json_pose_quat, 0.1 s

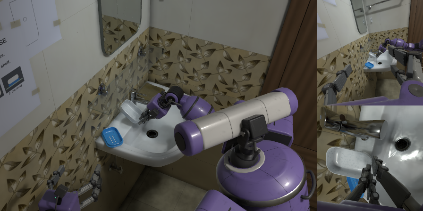R 588 -458 912, 61 2 -79, -79 -3 -61, 0. L 507 126 1196, 24 -96 -13, -97 -25 4, 106. Camera 83 570 1960, 29 -71 -64, -91 -42 5
{"right": {"position": [0.588, -0.458, 0.912], "rotation": [0.233, -0.680, 0.657, -0.226], "gripper": 0.000}, "left": {"position": [0.507, 0.126, 1.196], "rotation": [0.416, 0.601, -0.451, 0.512], "gripper": 0.106}}

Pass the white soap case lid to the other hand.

{"right": {"position": [0.571, -0.418, 0.929], "rotation": [0.252, -0.725, 0.610, -0.197]}, "left": {"position": [0.516, 0.101, 1.170], "rotation": [0.461, 0.570, -0.469, 0.493]}}
